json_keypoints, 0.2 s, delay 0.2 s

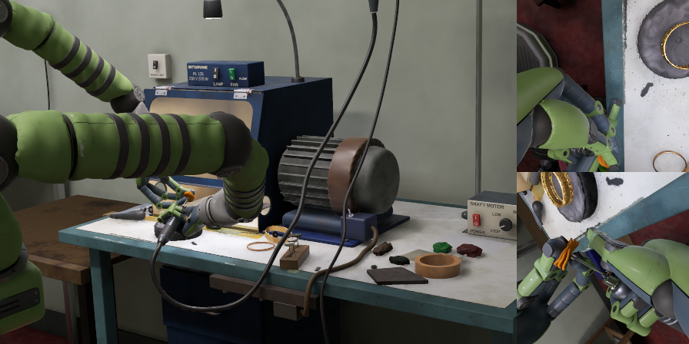R 690 74 122, -35 90 27, 32 38 -87, 0, tips 73 112 91, 22 34 57, 5 35 55. L 774 40 131, 34 -75 -57, 40 -44 81, 0, tips 15 -30 146, 23 -39 143, 6 -49 143. Camera -623 -1242 565, 78 60 -20, 60 -80 -4
{"right": {"points": [731.0, -33.8, 89.7, 686.3, 70.3, 130.6, 692.7, 77.9, 113.3], "thumb": [72.9, 112.4, 91.0], "index": [21.9, 33.8, 57.0], "middle": [5.1, 35.3, 54.7]}, "left": {"points": [733.3, 129.4, 199.4, 778.2, 35.5, 138.7, 770.2, 44.3, 122.6], "thumb": [15.4, -29.8, 146.2], "index": [22.7, -39.4, 143.3], "middle": [6.1, -49.2, 142.8]}}

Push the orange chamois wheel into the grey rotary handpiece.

{"right": {"points": [737.3, -31.9, 95.4, 689.6, 71.4, 134.8, 696.1, 79.1, 117.5], "thumb": [73.4, 112.0, 91.2], "index": [22.4, 41.6, 56.2], "middle": [5.2, 37.1, 53.4]}, "left": {"points": [726.4, 124.4, 191.3, 768.9, 30.0, 129.7, 760.5, 38.9, 113.5], "thumb": [15.4, -45.9, 145.2], "index": [19.8, -32.5, 139.2], "middle": [6.0, -47.4, 142.2]}}
